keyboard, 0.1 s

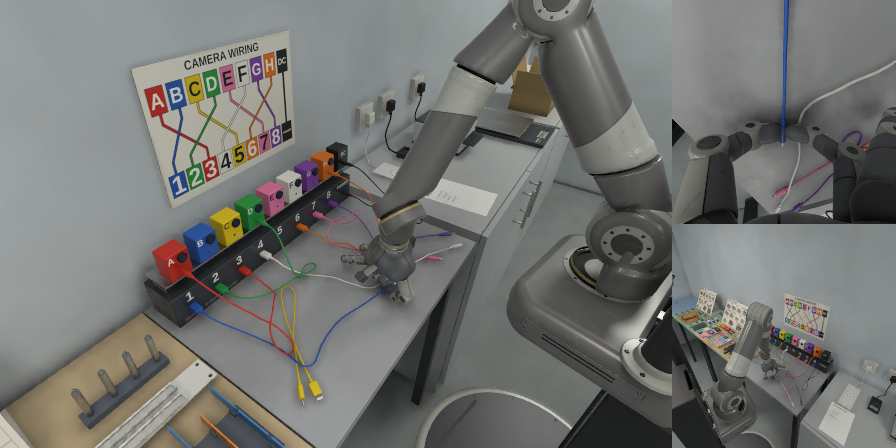R 128 702 675, 2 98 21, -60 -15 78, 4, tips 0 -16 158, 30 125 157, 0 11 160, -30 124 158. Base. Camera 1558, 0 60 80, 100 -1 0

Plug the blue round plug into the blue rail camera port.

> x4 thumb 0 1 0 index 0 -2 1 middle 0 -2 -1 ring 0 -3 2
